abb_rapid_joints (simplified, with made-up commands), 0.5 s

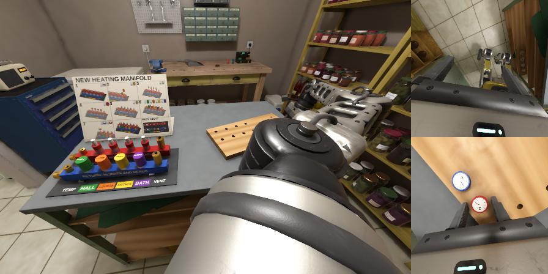R joints 96 122 -103 44 -70 87 -106, 2 -742 41, 26 13 -96, 43 -90 0, 51. L joints -7 128 38 115 136 -95 43, 305 264 318, 0 0 -100, 0 -100 0, 110. Torso joints 382. Base. Head -62 38. Camera 81 -76 428, 37 -69 -62, -88 -47 0
T_ROB_R: MoveAbsJ [96.0,122.1,-102.7,43.5,-70.2,87.0,-105.7], v10, fine, tool0;
T_ROB_R: g_MoveTo 51.0;
T_ROB_L: MoveAbsJ [-6.5,128.0,38.0,115.4,136.3,-95.3,43.1], v10, fine, tool0;
T_ROB_L: g_MoveTo 110.0;
Set_torso [382.4];
Set_base [0.0,0.0,0.0];
Set_head [-61.9,38.3];

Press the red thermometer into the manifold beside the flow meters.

T_ROB_R: MoveAbsJ [95.8,122.7,-102.3,44.3,-70.2,86.6,-105.6], v10, fine, tool0;
T_ROB_R: g_MoveTo 29.0;
